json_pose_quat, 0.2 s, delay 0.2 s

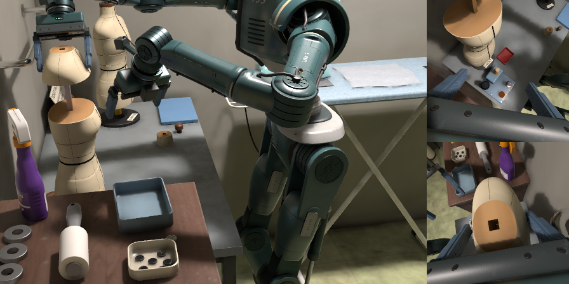R 610 66 453, 6 59 -81, 99 -14 -3, 103. L 467 194 377, 20 -54 -82, -94 -35 0, 110. Base. Camera 588 1461 872, -21 -88 -42, -97 25 -3
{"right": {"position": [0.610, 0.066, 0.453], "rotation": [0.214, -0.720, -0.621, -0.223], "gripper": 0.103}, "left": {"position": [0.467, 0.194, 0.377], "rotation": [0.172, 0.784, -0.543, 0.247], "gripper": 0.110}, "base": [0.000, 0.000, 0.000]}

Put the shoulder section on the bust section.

{"right": {"position": [0.609, 0.066, 0.393], "gripper": 0.094}}
